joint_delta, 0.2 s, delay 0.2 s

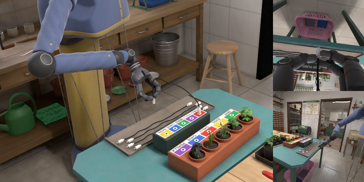R joints 39 62 -88 135 6 -83 2, 565 -279 844, 65 -17 -74, 23 97 -2, 3, tips 0 -16 160, 15 13 161, -15 7 159. Torso joints 797. Base. Camera 1501 -1843 1878, -49 73 -47, 85 52 -7

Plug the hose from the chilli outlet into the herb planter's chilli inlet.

R383496639501551511383497t500508495i500492496m500499499 B500500500
